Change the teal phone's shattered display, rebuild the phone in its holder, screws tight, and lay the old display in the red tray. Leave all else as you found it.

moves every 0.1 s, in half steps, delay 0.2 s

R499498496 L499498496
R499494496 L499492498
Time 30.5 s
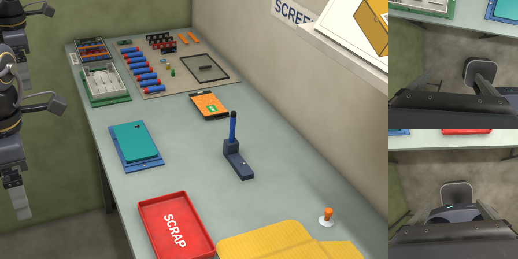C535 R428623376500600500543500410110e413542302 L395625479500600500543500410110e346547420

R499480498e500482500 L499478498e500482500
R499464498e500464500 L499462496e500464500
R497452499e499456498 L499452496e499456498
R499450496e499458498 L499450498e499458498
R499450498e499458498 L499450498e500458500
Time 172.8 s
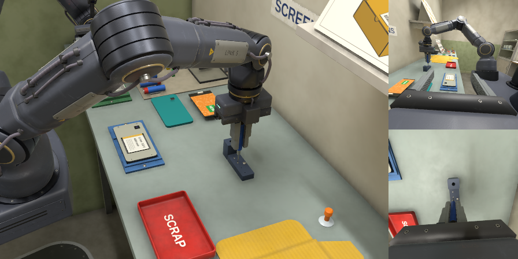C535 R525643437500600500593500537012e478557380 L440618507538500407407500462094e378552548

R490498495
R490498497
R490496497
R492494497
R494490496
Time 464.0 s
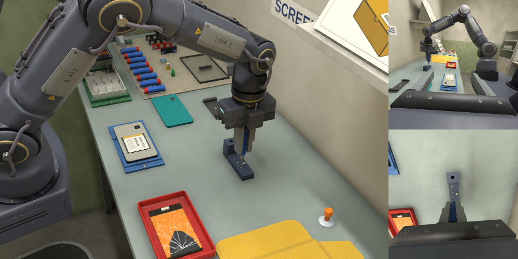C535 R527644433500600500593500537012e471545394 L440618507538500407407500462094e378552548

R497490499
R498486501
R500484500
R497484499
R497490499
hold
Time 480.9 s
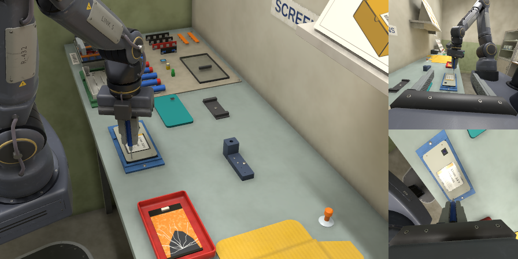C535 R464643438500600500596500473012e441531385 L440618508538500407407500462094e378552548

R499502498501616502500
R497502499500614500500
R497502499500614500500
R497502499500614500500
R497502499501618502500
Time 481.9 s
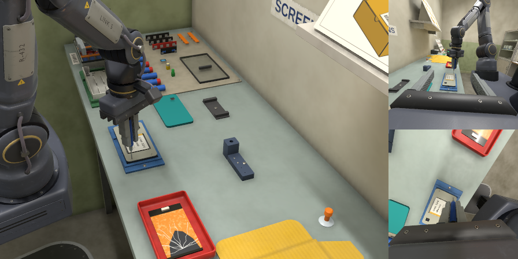C535 R464643438500600500425500434012e440530387 L440618507538500407407500462094e378552548

R497502499500570500500
hold
hold
hold
R499498498
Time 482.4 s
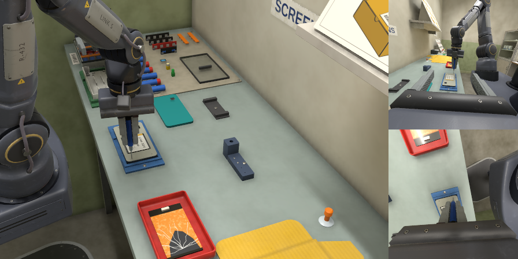C535 R464643438500600500402500479012e440530387 L440618507538500407407500462094e378552548

R499494498502494499500
R499494498502454499500
R497498499500412500500
R498498501500392500500
R500498500500386500500
R499500498500388500500
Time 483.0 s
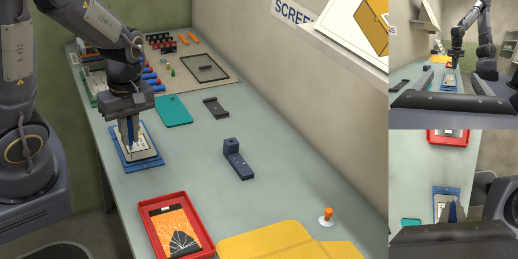C535 R464642438500600500428500430012e439530386 L440618507538500407407500462094e378552548

R497500499500386500500
R497498499500388500500
R499498498500390500500
R499500498500388500500
R497500499500388500500
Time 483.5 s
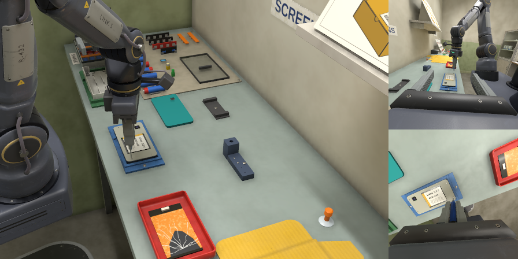C535 R464642438500600500527500404012e440530386 L440618507538500407407500462094e378552548

R497498499499388498500
R497498499501386497500
R499500498500388500500
R499500498500390500500
R500498500500386500500
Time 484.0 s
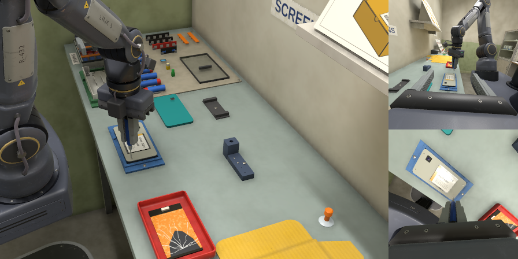C535 R464642438500600500597500477012e440530385 L440618507538500407407500462094e378552548

R497498499500388500500
R497500499500388500500
R499500498500390500500
R499498498502386499500
R499498498502386499500
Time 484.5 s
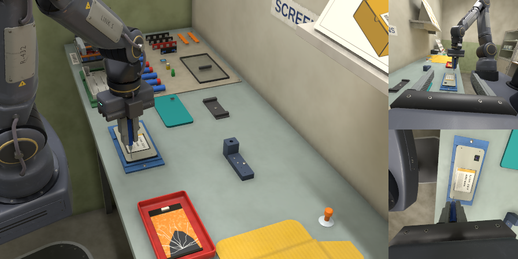C535 R464642438500600500567500574012e441531385 L440618507538500407407500462094e378552548

R497500499500386500500
R499500498499396498500
R499502498502436499500
R497506499500484500500
R497504499500544500500
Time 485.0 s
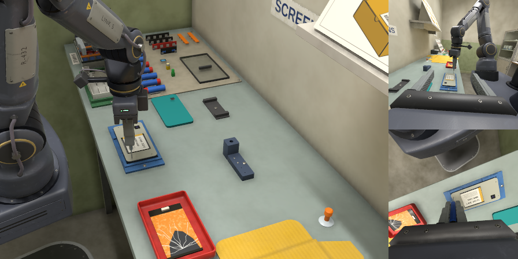C535 R464642438500600500481500598012e441531385 L440618508538500407407500462094e378552548

R499502498500590500500
R499502498500612500500
R499502498500614500500
R499502498500616500500
R499502498500614500500
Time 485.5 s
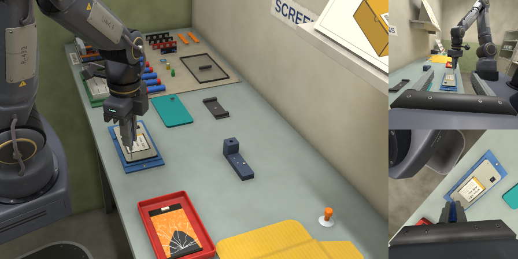C535 R464643438500600500554500584012e441531385 L440618508538500407407500462094e378552548

R499502498500616500500
R499502498500616500500
R499502498500616500500
R499502498500616500500
R499502498501614502500
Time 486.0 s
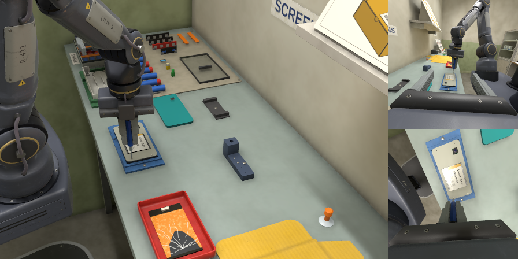C535 R464643438500600500600500493012e441530386 L440618508538500407407500462094e378552548

R499502498501614502500
R499502498500616500500
R497502499500614500500
R497502499500614500500
R497502499500614500500
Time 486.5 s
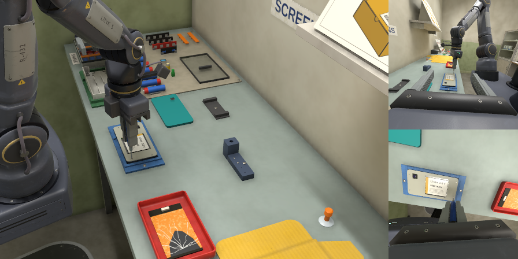C535 R464643438500600500541500409012e440530387 L440618507538500407407500462094e378552548

R497502499501616502500
R499502498503616501500
R497502499502616499500
R497502499500614500500
R497502499500614500500
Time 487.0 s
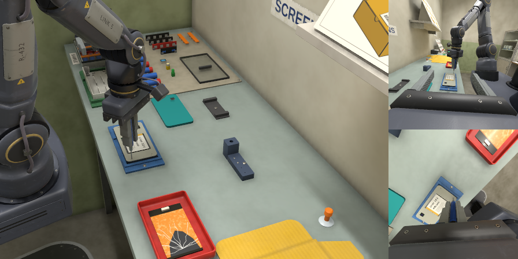C535 R464643438500600500440500420012e440530387 L440618507538500407407500462094e378552548

R497502499500606500500
R499502498502568499500
R499502498503526501500
hold
R497502499500502500500
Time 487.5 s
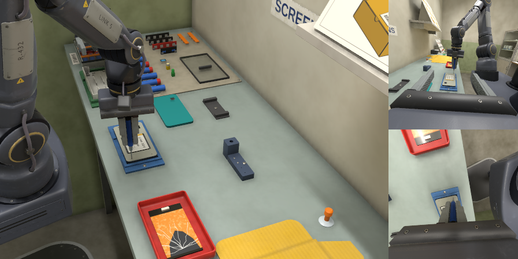C535 R464643438500600500402500479012e439530387 L440618507538500407407500462094e378552548

hold
hold
R499498498
R499494498500492500500
R500494500500454500500
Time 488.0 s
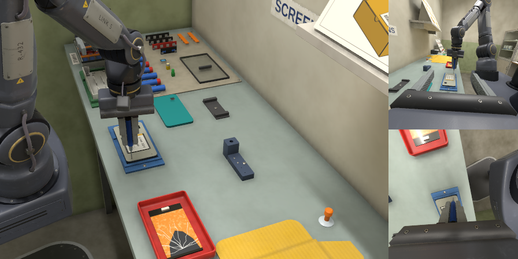C535 R464643438500600500402500480012e439530387 L440618508538500407407500462094e378552548

R498498501500410500500
R497500499500392500500
R499498498500390500500
R499498498500388500500
R497498499500386500500
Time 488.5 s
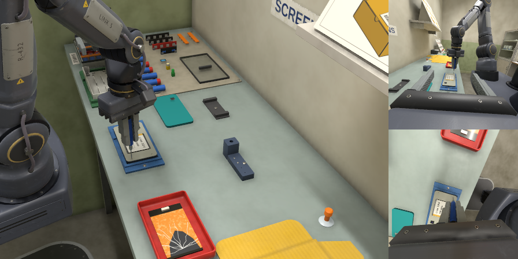C535 R464642438500600500444500417012e439530387 L440618507538500407407500462094e378552548

R497500499500386500500
R499500498500390500500
R499500498500388500500
R497498499500388500500
R497498499500388500500
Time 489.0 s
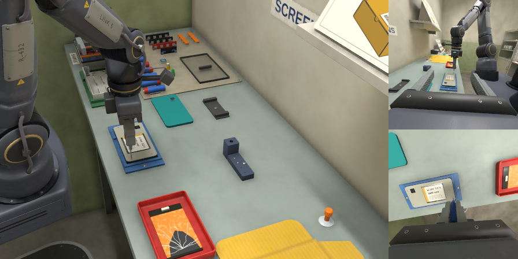C535 R464642438500600500547500412012e440530386 L440618507538500407407500462094e378552548

R500498500502386499500
R500500500502386499500
R497500499499388498500
R497500497499386498500
R499498498500386500500
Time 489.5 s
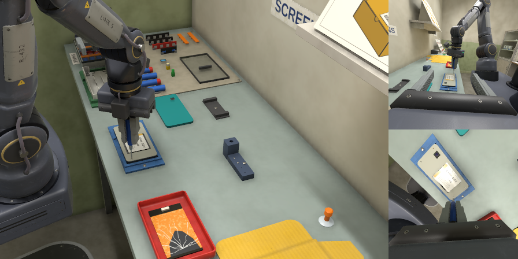C535 R464642438500600500600500498012e440530386 L440618507538500407407500462094e378552548

R499498498500388500500
R497500499500390500500
R497500499500388500500
R499498498500386500500
R499498498502386499500
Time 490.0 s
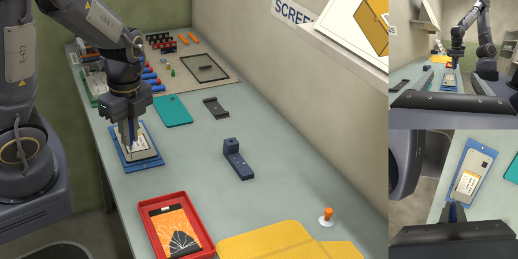C535 R464642438500600500550500587012e441530385 L440618507538500407407500462094e378552548

R499500498502396499500
R499504498500436500500e511504496
R499506498500486500500
R499504498500544500500
R497502499500590500500
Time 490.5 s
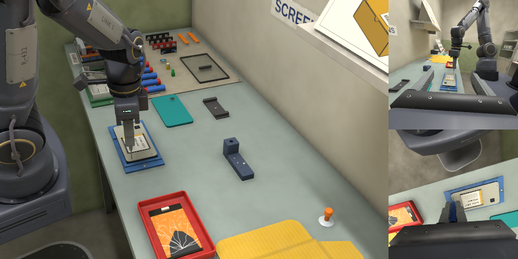C535 R464643438500600500482500598012e442531385 L440618507538500407407500462094e378552548

R500502500500610500500
R499502498500616500500
R499502498500616500500
R499502498500616500500
R499502498500614500500
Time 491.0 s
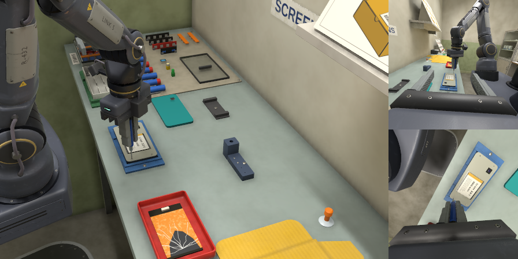C535 R464643438500600500571500571012e441531385 L440618508538500407407500462094e378552548

R499502498500614500500
R499502498500616500500
R499502498500612500500
R499502498500612500500
R497502499500614500500
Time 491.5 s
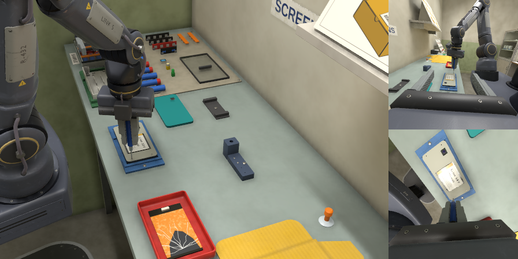C535 R464643438500600500596500472012e441530386 L440618508538500407407500462094e378552548

R497502499500614500500
R499502498501614502500
R499502498501616502500
R497502499500616500500
R497502499500614500500
